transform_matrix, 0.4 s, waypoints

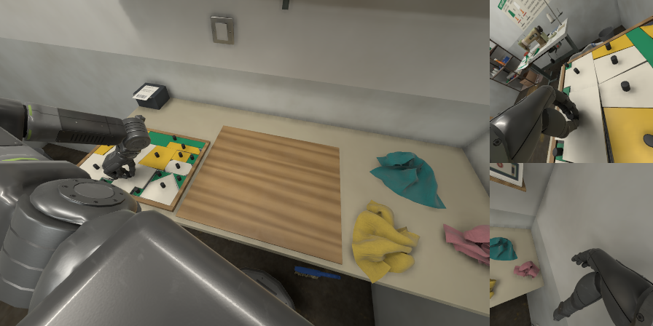R 347 -463 623, 0 0 -100, 87 -50 0, 96, tips 15 -12 123, 21 106 124, 4 106 125, -13 107 122, -28 104 102. L 151 605 38, -3 1 -100, 64 -77 -3, 5, tips 14 -36 124, 23 -56 125, 5 -56 126, -10 -43 56, -22 -42 51. Base. Head 33 52. Camera 54 42 601, 51 34 -79, 55 -84 0
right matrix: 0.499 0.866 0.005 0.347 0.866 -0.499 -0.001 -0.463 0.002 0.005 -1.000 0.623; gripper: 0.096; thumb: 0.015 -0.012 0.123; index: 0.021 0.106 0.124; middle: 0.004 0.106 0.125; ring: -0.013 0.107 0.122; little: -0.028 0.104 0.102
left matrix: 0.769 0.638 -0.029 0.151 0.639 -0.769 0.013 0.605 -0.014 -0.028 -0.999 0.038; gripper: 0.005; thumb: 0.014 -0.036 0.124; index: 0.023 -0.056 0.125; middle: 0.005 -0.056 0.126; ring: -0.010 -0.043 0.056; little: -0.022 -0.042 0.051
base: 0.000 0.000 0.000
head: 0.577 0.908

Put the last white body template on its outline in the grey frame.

right matrix: 0.499 0.866 0.004 0.347 0.866 -0.499 0.000 -0.464 0.002 0.004 -1.000 0.623
left matrix: 0.769 0.639 -0.028 0.150 0.639 -0.769 0.013 0.604 -0.013 -0.028 -1.000 0.031; gripper: 0.000; thumb: 0.014 -0.051 0.119; index: 0.022 -0.050 0.123; middle: 0.005 -0.048 0.122; little: -0.021 -0.041 0.051
